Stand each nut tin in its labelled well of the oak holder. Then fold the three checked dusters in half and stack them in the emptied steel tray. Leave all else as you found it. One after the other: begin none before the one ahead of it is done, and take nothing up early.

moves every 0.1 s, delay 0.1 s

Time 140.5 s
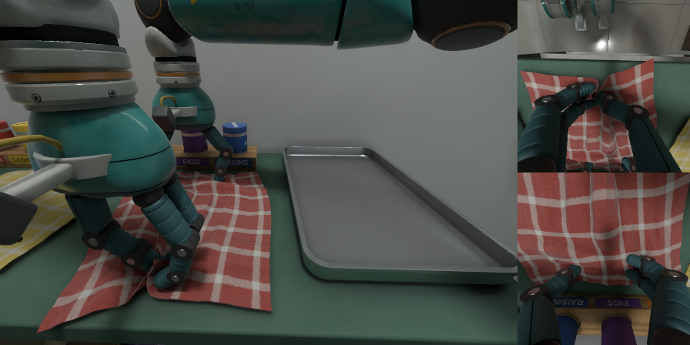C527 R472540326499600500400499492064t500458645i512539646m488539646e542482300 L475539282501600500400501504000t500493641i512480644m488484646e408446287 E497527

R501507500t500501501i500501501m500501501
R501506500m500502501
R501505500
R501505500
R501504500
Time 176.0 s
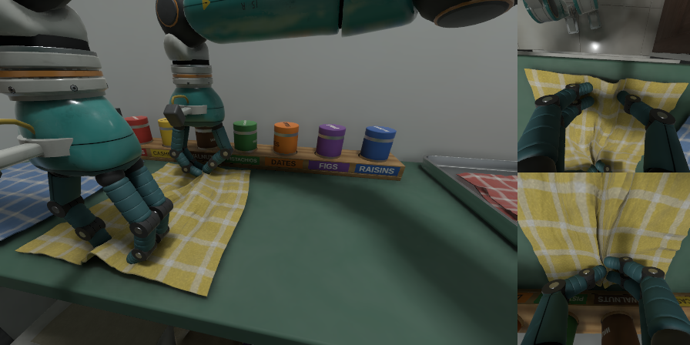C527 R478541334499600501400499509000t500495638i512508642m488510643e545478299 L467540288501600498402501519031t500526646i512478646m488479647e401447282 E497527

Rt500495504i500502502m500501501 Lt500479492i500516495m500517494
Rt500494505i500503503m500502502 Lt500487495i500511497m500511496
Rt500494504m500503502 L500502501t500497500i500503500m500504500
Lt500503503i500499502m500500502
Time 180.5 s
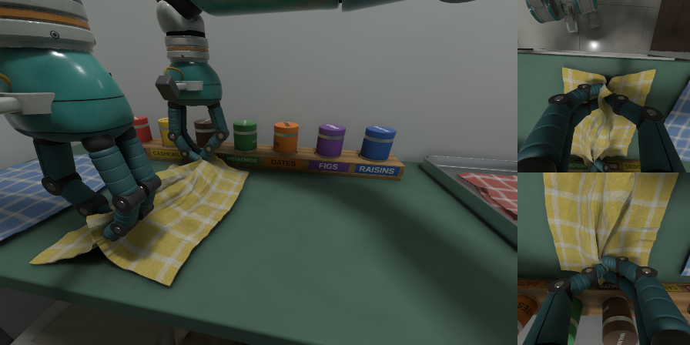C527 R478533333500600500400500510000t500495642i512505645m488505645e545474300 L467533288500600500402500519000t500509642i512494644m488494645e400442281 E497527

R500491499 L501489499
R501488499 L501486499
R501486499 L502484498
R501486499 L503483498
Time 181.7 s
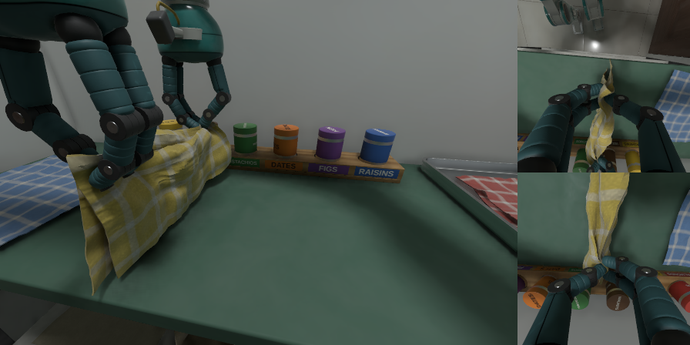C527 R478519337500600500400500507000t500495642i512505645m488505645e546469308 L471517292500600500401500514000t500508642i512494644m488494645e400435285 E497527

R506487496500497499500 L513490495500496500500
R507487496500498500500 L513489495500496500500
R507488496500498500500 L513489495500496500500
R507488495500497500500 L512490495500497500500
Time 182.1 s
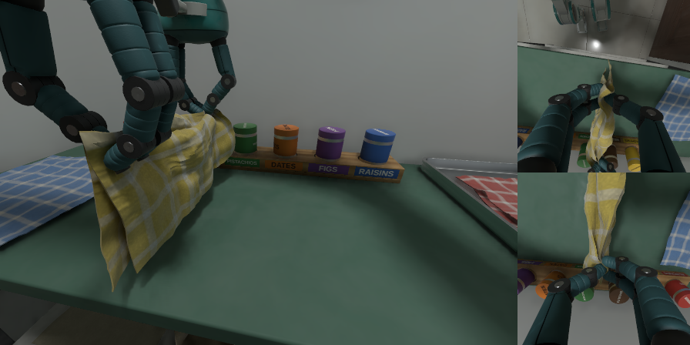C527 R480514335500600500400500504000t500495642i512505645m488505645e549466309 L477513290500600500400500508000t500509642i512494644m488494645e405432287 E497527

R506489495499497500500 L511490495500497500500
R506490497500498500500 L510491496500497500500e511490500
R504493498 L508494497500498500500
R503495498500499500500 L505496498500499500500
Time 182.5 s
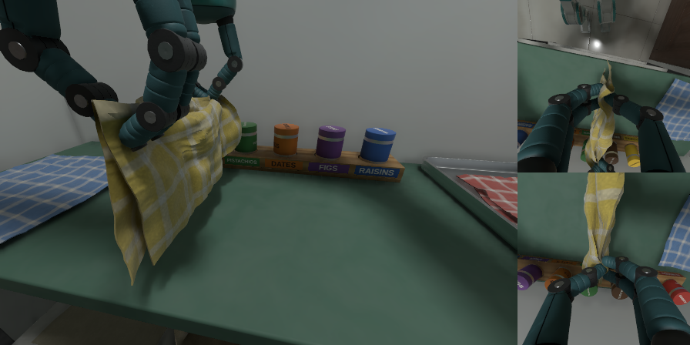C527 R486507327500600500400500501000t500495642i512505645m488505645e555462302 L484506281500600500400500505000t500509642i512494644m488494645e413425281 E497527

hold
hold
hold
hold
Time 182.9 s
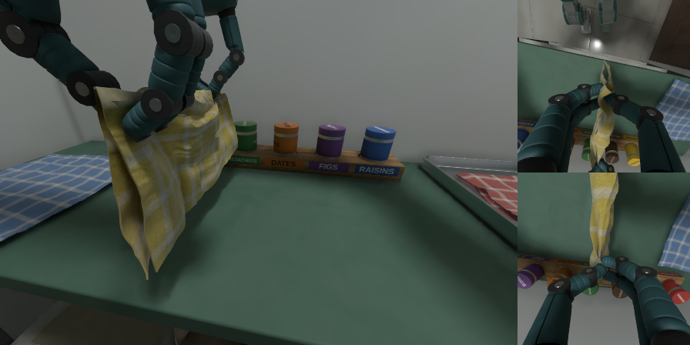C527 R486505326500600500400500500000t500495642i512505645m488505644e555461302 L484505281500600500400500504000t500508642i512494644m488494645e413424281 E497527

hold
hold
hold
hold
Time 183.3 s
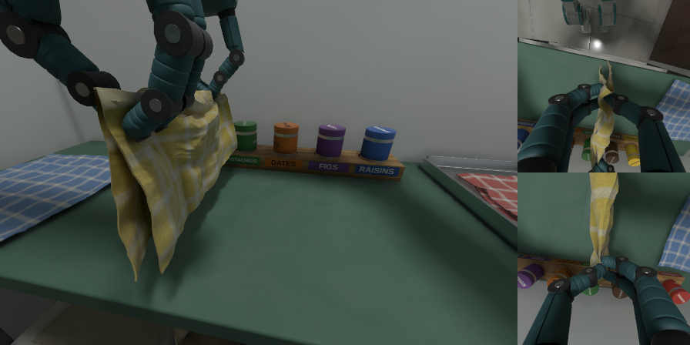C527 R486505326500600500400500500000t500495642i512505645m488505644e555461302 L484505281500600500400500504000t500508642i512494644m488494645e413424281 E497527

B500498499
B499494497
B498489495
B497483492
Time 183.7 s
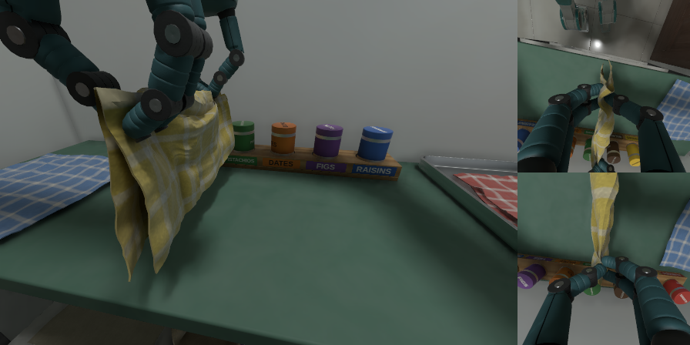C527 R490505326500600500400500501000t500495642i512505645m488505644e558461301 L487505281500600500400500505000t500508642i512494644m488494645e415424281 E497527

B496478489
L502500500 B495473487
B495470486
B494467484
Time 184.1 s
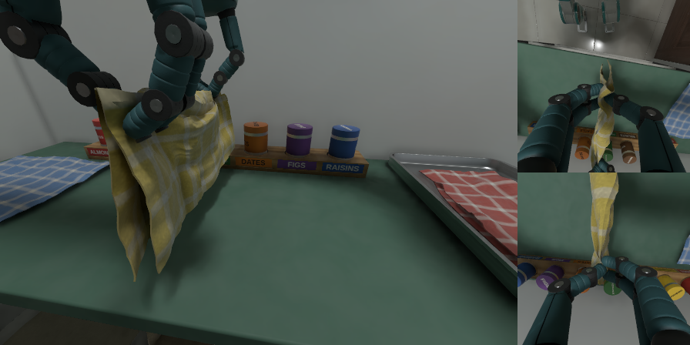C527 R486511328500600500400500500000t500495642i512505645m488505644e555466304 L484511282500600500400500504000t500508642i512494644m488494645e413430282 E497527

B494466483
B493465483
B493465483
B494466484
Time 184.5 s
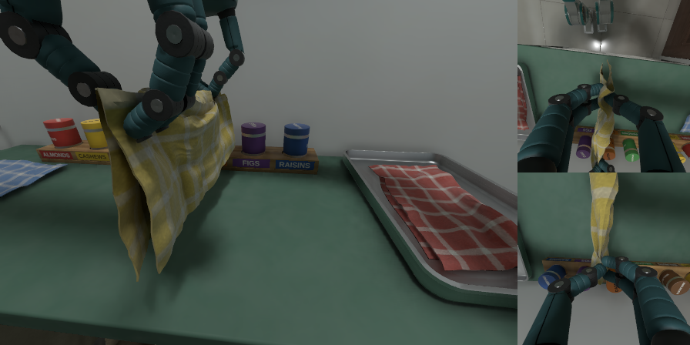C527 R490510327500600500400500501000t500495642i512505645m488505644e559465301 L488510281500600500400500506000t500508642i512494644m488494645e416429282 E497527

B495469485
B495472486
B496476488
B497481491
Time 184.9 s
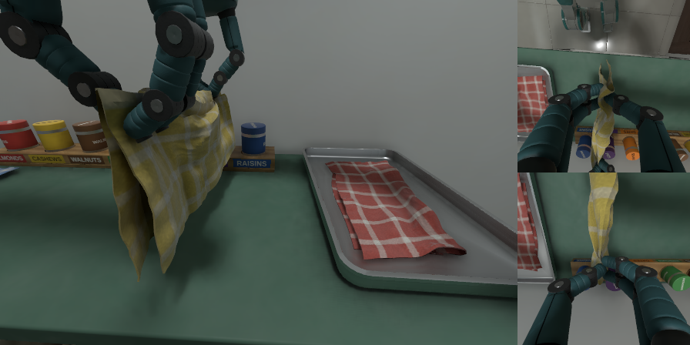C527 R485507328500600500400500500000t500495642i512505645m488505644e553463303 L483507282499600500400499504000t500508642i512494644m488494645e411426282 E497527

B497486493
B498492496
hold
hold
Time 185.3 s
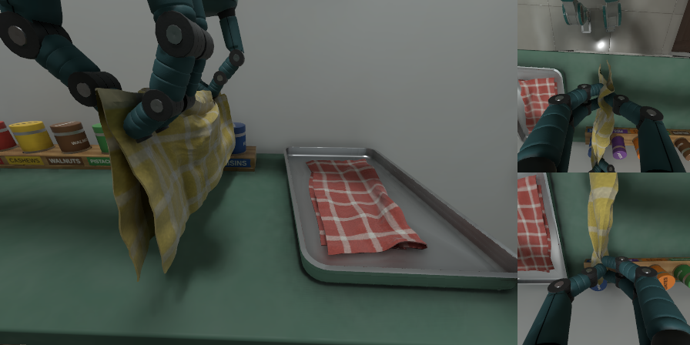C526 R484505331500600500400500499000t500495642i512505645m488505644e553460307 L483505285499600500400499503000t500508642i512494644m488494645e411424285 E497527

hold
hold
hold
hold
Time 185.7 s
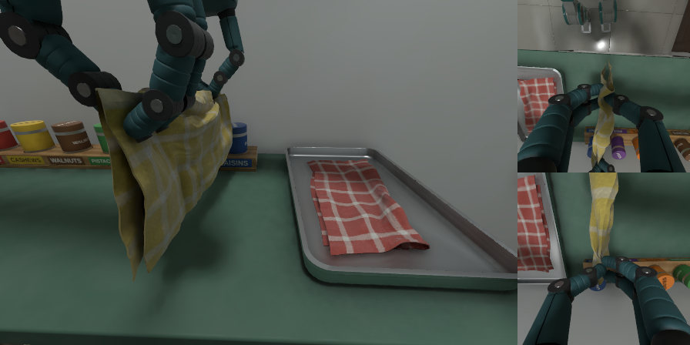C527 R483504327500600500400500498000t500495642i512505645m488505644e552460304 L482504282500600500400500502000t500508642i512494644m488494645e411423280 E497527

hold
hold
hold
hold
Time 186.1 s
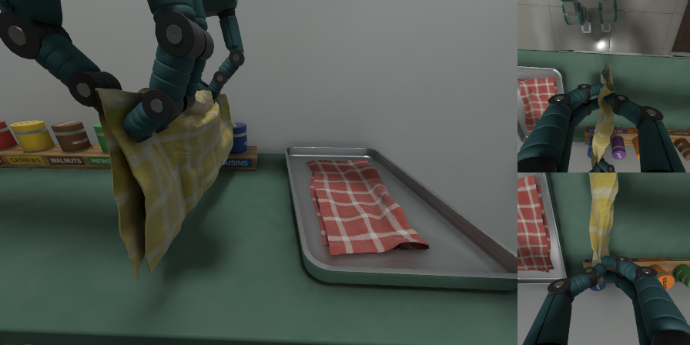C527 R483504327500600500400500498000t500495642i512505645m488505644e552460304 L482504282500600500400500502000t500508642i512494644m488494645e411423280 E497527

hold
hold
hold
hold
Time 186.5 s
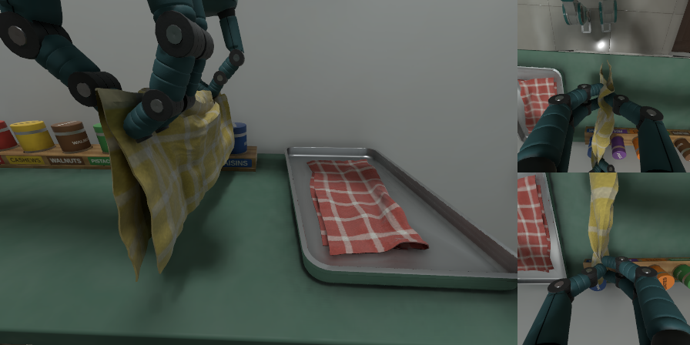C527 R483504327500600500400500498000t500495642i512505645m488505644e552460304 L482504282500600500400500502000t500508642i512494644m488494645e411423280 E497527

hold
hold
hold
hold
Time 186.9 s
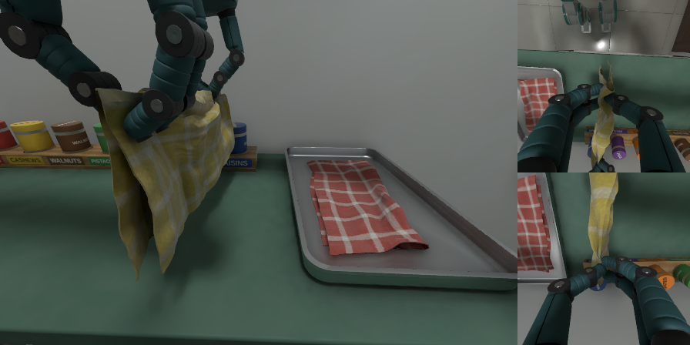C527 R483504327500600500400500498000t500495642i512505645m488505644e552460304 L482504282500600500400500502000t500508642i512494644m488494645e411423280 E497527

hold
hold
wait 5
R504500500 L504500500
R508500500500501500500 L508500500500501500500
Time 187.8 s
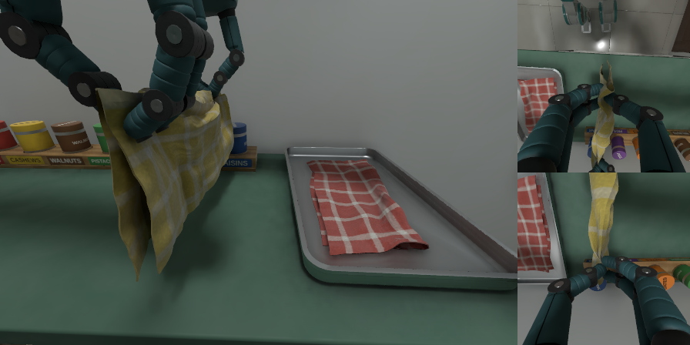C527 R483504327500600500400500498000t500495642i512505645m488505644e553460305 L482504282500600500400500502000t500508642i512494644m488494645e411423281 E497527

R514501501500503500500 L514500501
R518501501500503500500 L518500501500502500500
R521500501500503500500e522496500 L520501501500502500500
R522501501500504500500e522491500 L520501502500502500500
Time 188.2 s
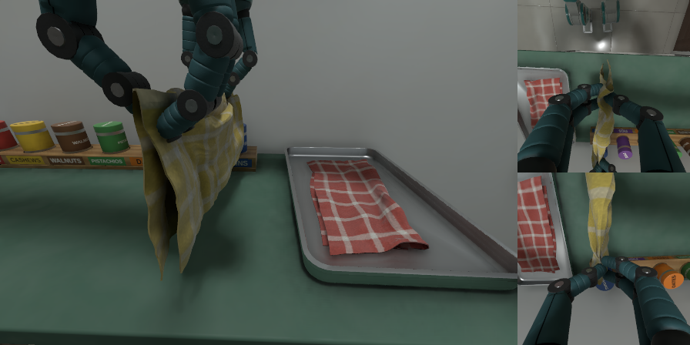C527 R489504328500600500400500501000t500495642i512505645m488505644e560460305 L489504282500600500400500505000t500508642i512494644m488494645e418424284 E497527

R521501503499504500500e521494499 L520501504500502499500
R521502504499503500500 L519501506500502499500
R520503506500502500500 L519502508
R519504508 L518503509
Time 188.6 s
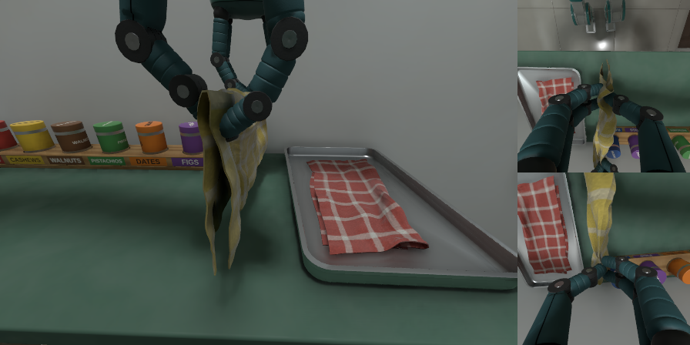C527 R499505329500600500400500506000t500495642i512505645m488505644e569458305 L497505284500600500400500507000t500508642i512494644m488494645e426425287 E497527

R518504511 L517504511
R518504512 L516504513e518503504
R517505512 L516505513
R518506512 L516504513501500500500
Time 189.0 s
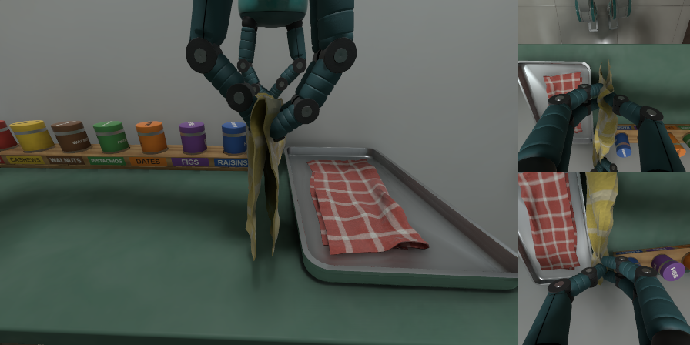C527 R507507334500600500400500507000t500495642i512505645m488505644e574459304 L505506290500600500400500507000t500508642i512494644m488494645e434426289 E497527

R518506512 L517504511
R518505510 L518504509
R518505508 L518505507
R520505506 L519505506
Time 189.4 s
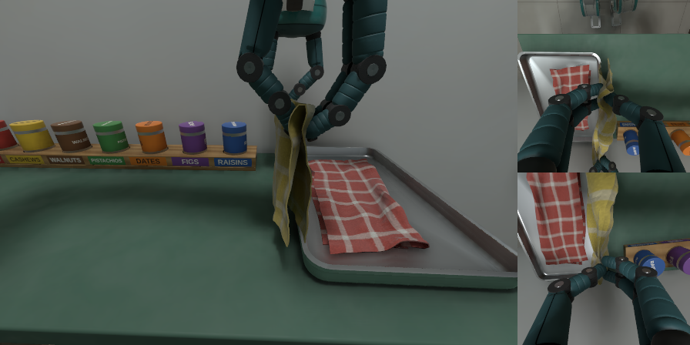C527 R514509339500600500400500507000t500495642i512505645m488505644e580460303 L512508294500600500400500507000t500508642i512494644m488494645e441429291 E497527

R521505504 L520504504
R521505503 L521504502e521502500
R521506501 L521505500
R521506500 L520506500
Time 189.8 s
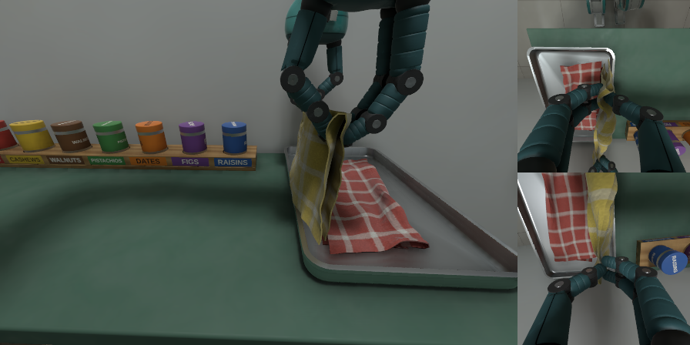C527 R523511341500600500400500507000t500495642i512505645m488505644e587461301 L521510296500600500400500507000t500508642i512494644m488494645e450431292 E497527

R521506500 L520507500
R520507500 L519508500
R520509500 L519510500
R520510500 L518511500
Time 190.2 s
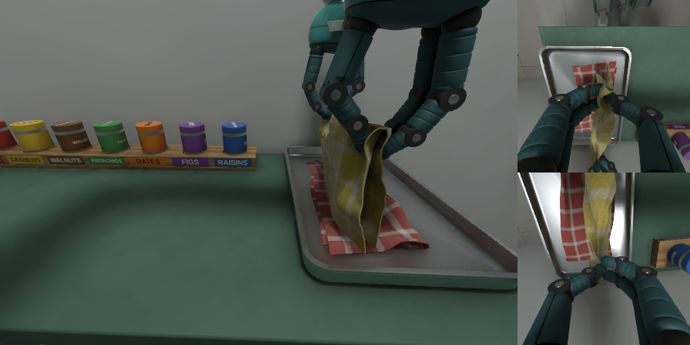C527 R532515341500600500400500507000t500495642i512505645m488505644e594463298 L530514296500600500400500507000t500508642i512494644m488494645e459435292 E497527

R519511499 L517512500
R518512499 L516513499e518506497
R517514500 L516514499e518508497
R517514500 L515514500e516511498
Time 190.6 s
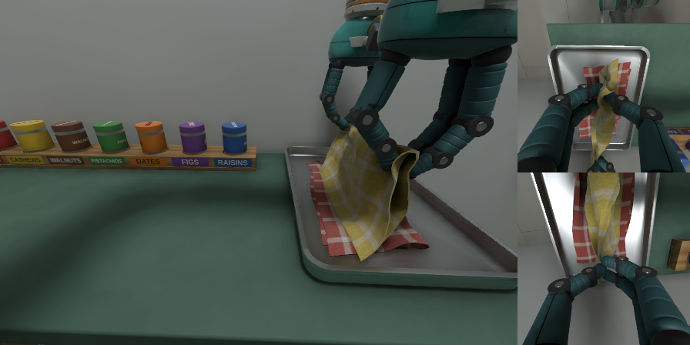C527 R540520341500600500400500507000t500495642i512505645m488505644e600465295 L537519295500600500400500507000t500508642i512494644m488494645e467439291 E497527

R516516499 L513517500e514514499
R514517500 L512517500e514512498
R513518500 L511518500
R512518500e507511494 L510518500
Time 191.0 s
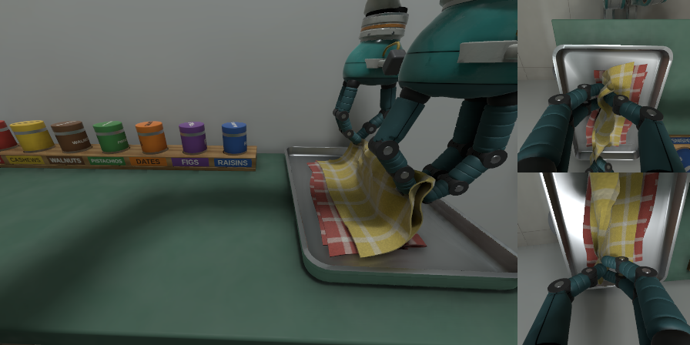C527 R547527341500600500400500507000t500495642i512505645m488505644e604468292 L543526295500600500400500507000t500508642i512494644m488494645e473444290 E497527

R510518499 L508518499
R507516500 L506516500
R505512500 L504512500
R503507500 L503507500
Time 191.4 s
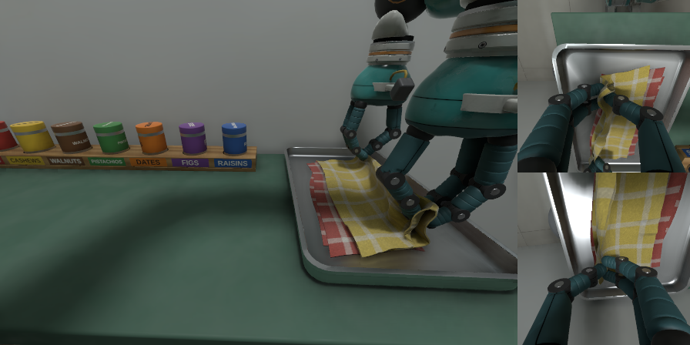C527 R551534340500600500400500507000t500495642i512505645m488505644e606472290 L546534295500600500400500507000t500508642i512494644m488494645e476450290 E497527

R502503500 L501503500
hold
hold
hold
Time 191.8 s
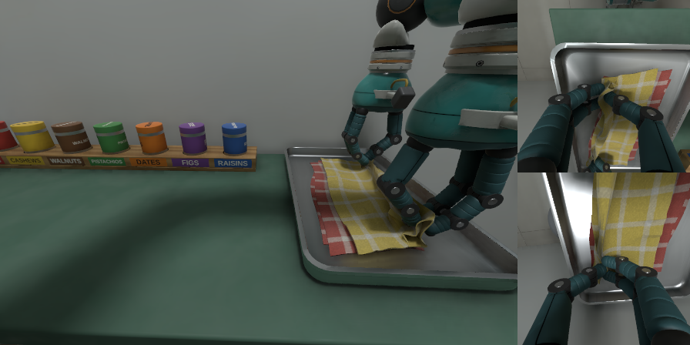C527 R552536340500600500400500507000t500495642i512505645m488505644e606472290 L546535295500600500400500507000t500508642i512494644m488494645e477450290 E497527

Rt500517490i500485492m500486493 Lt500482490i500514493m500515492
Rt500502498i500498498m500499498 Lt500495497i500501498m500502497
Rt500485502i500514501m500514501 Lt500511502i500487502m500487501
Rt500479504i500519502m500519502 Lt500517503i500482502m500482502
Rt500479504i500520503m500519503 Lt500519504i500482503m500482503
Rt500489502i500511501m500510501 Lt500510502i500490501m500490501
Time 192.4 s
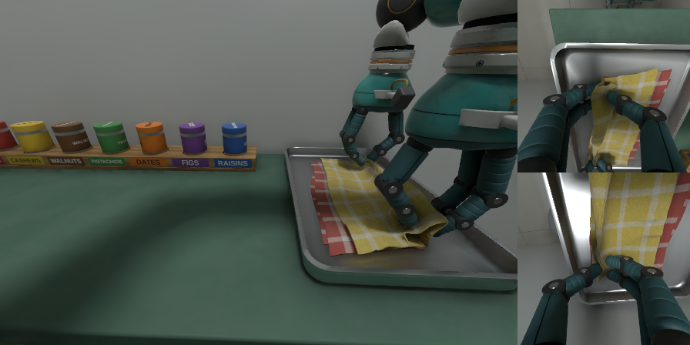C527 R552536341500600500400500507020t500481645i512518646m488518646e606472290 L547535295500600500400500507021t500520644i512481646m488481646e477450289 E497527

Ri500504500 Li500497500
Rt500500499
Rt500501500 L501500500
L502500500m500501500
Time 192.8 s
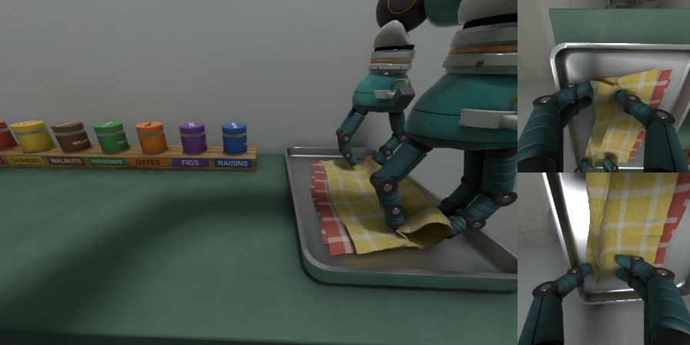C527 R552536341500600500400500507034t500474645i512525646m488524646e606472290 L547535295500600500400500507034t500526646i512476646m488475646e477450289 E497527

R501499500 L504499500
R502499500 L505499500
R503499500 L506499499
R503499499 L507500500
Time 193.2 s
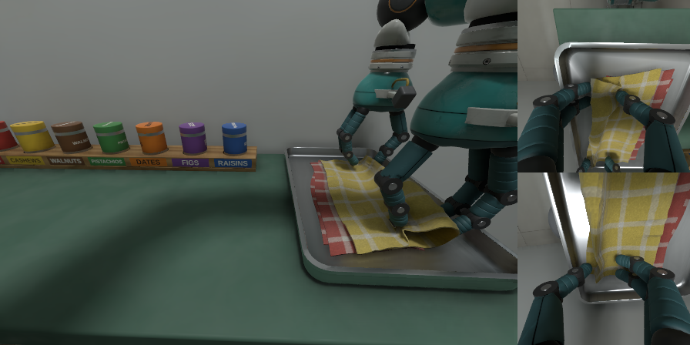C527 R552535341500600500400500507033t500475646i512525646m488525646e607472290 L549535295500600500400500507034t500526646i512476646m488476646e478451289 E497527

R504498499 L507500500
R504497500 L507499499
R503496500 L508498500
R503496500 L508498500
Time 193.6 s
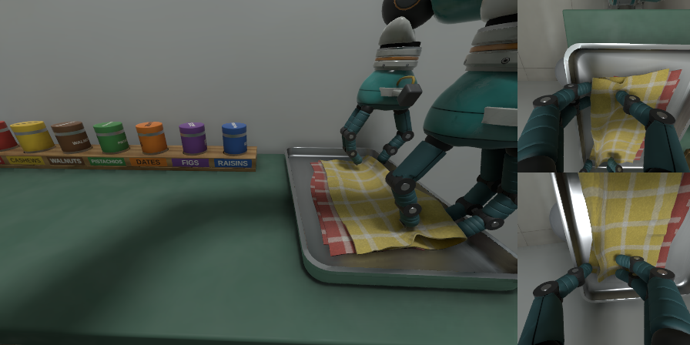C527 R554534340500600500400500507033t500475646i512525646m488525646e608471289 L551535295500600500400500507034t500526646i512476646m488476646e481452287 E497527

R503495500 L508497500
R503493500 L508496500
R503491500 L507493500
R502489500 L505489499
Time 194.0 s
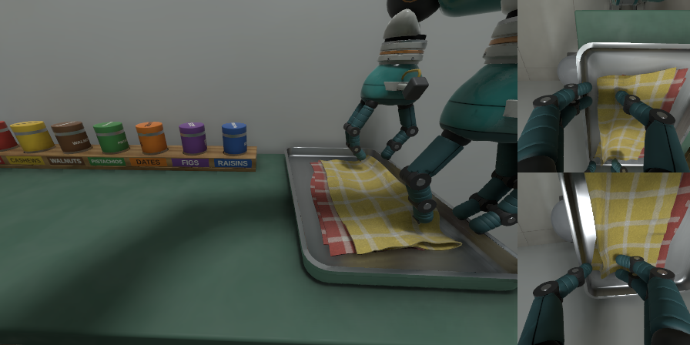C527 R555532340500600500400500507033t500475646i512525646m488525646e609470289 L555533295500600500400500507034t500526646i512476646m488476646e484452286 E497527

R500486500 L502485500e501489498
R498483500 L498481500e497485500
R495481500 L494478500
R492481500 L490478500
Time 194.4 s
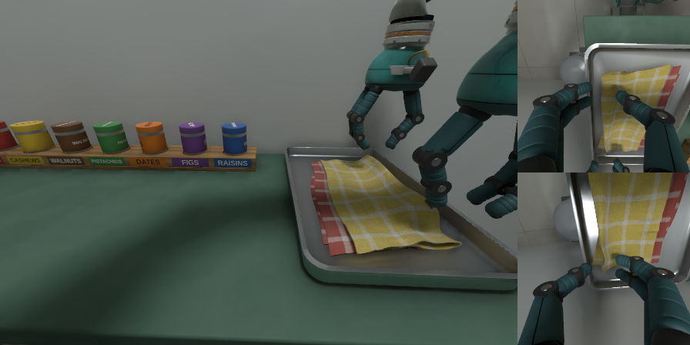C527 R555525340500600500400500507033t500475646i512525646m488525646e609467289 L555526295500600500400500507034t500526646i512476646m488476646e483447286 E497527

R492484500 L490484500
R496493500 L494493500
hold
hold
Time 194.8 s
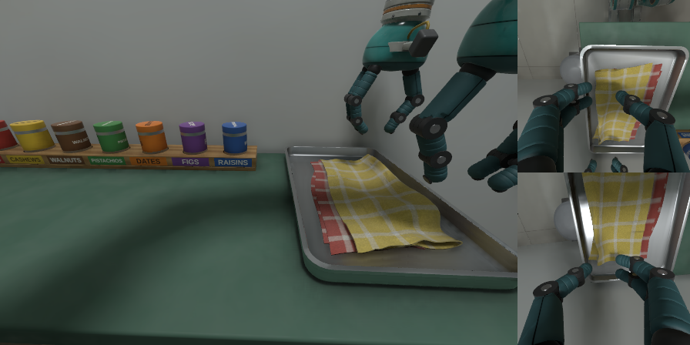C527 R553520340500600500400500507033t500475646i512525646m488525646e608465290 L552520295500600500400500507034t500526646i512476646m488476646e480443287 E497527

hold
R498499499t500491500i500508500m500508500 L494499500t500508500i500491500m500491500
R495498497t500484500i500515500m500515500 L486499500t500515500i500484500m500484500
R492496496m500514500 L477498499i500486500
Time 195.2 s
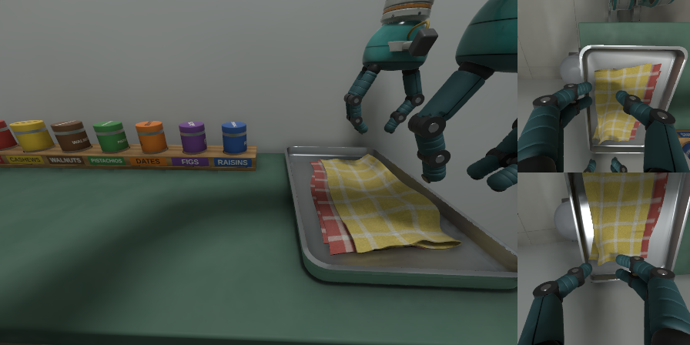C527 R552519340500600500400500507041t500470646i512529647m488528646e607465290 L550520295500600500400500507041t500530646i512472646m488472647e477442288 E497527

R491495494500499500500 L469497498e472489509
R489493493 L464496498e466485508
R488493493 L463496498e466487507
R488494493500499500500 L462497498e466490506
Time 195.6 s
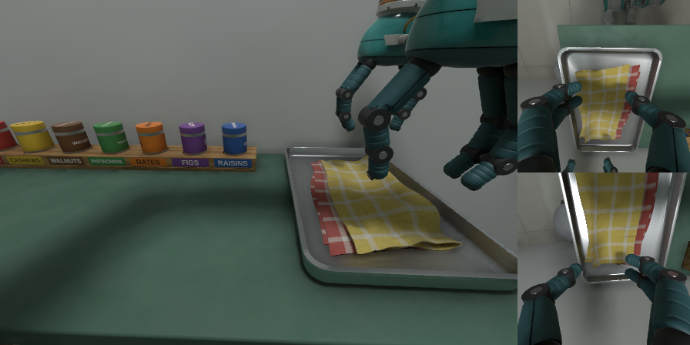C527 R547517337500600500400500506063t500459646i512539646m488539646e606464291 L535519294500600501400500507063t500541646i512461646m488460646e463437291 E497527

R488493494 L463496498
R488493494500499500500 L463496498
R489493493 L462496498
R489494493500499500500 L462496498499500501500e465492499
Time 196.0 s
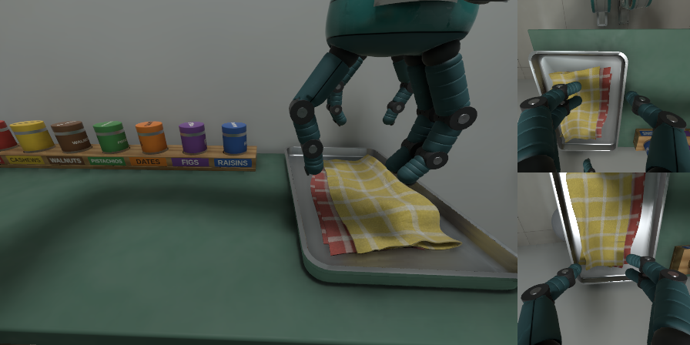C527 R543514334500600500400500505063t500459646i512540646m488540646e604463293 L520517293501600501400500507064t500541646i512460646m488460646e447434293 E497527

R488494493 L463496498e466492497
R488493493500499500500 L463496498e465494496
R489493493 L463496498e465494494
R490495494499499500500 L466497498e467496494
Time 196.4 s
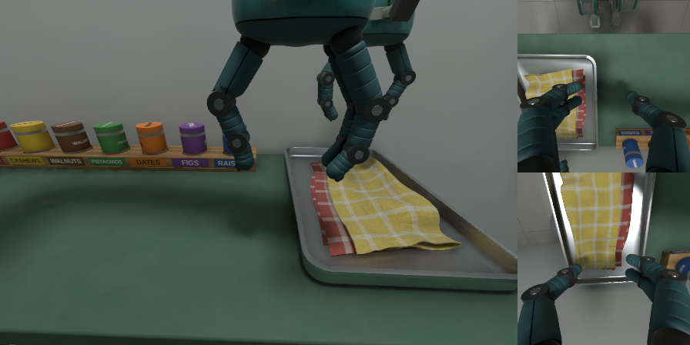C527 R538512331500600500400500503063t500459646i512540646m488540646e601463294 L504516292500600500400500507064t500541646i512460646m488460646e431431291 E497527

R491493495 L471496499e471496493
R493497496 L478499498e479499495
R495498497 L486499499e487499496
L493500500e494500499
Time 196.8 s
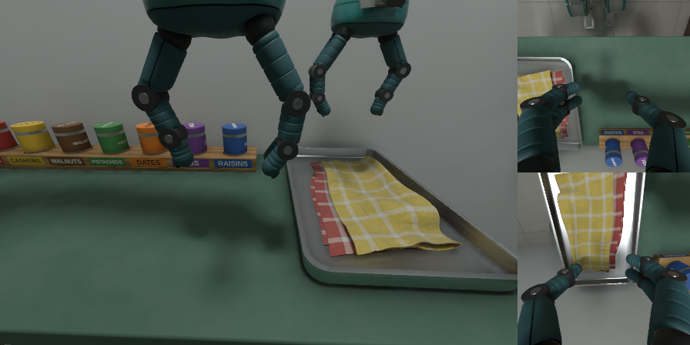C527 R534509329500600500400500503063t500459646i512540646m488540646e600461295 L492514291500600500400500507064t500541646i512460646m488460646e421430288 E497527

R500500500 Le500500499
hold
hold
B500501500
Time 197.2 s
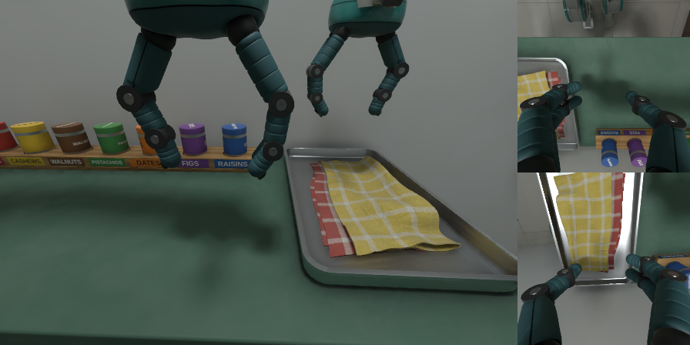C527 R534510329500600500400500503063t500459646i512540646m488540646e599462295 L491515291500600500400500507064t500541646i512460646m488460646e421430288 E497527

B501503502
B502508505
B502514508
B503520510
